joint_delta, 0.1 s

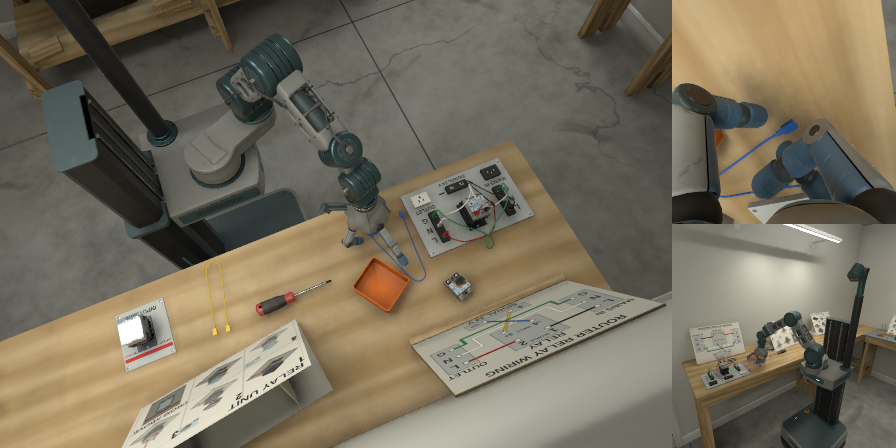R joints -24 92 31 99 1 43 -88, 371 -344 877, 4 -12 -99, 94 33 0, 19, tips 0 -34 147, -22 0 108, 0 4 131, -126 0 136. Torso joints 576. Base. Camera 201 -740 1996, 8 38 -92, 92 -38 -7

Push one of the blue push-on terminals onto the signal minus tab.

R502498493498500509500510t500504481i646500530m500513496r502500502 B500500500
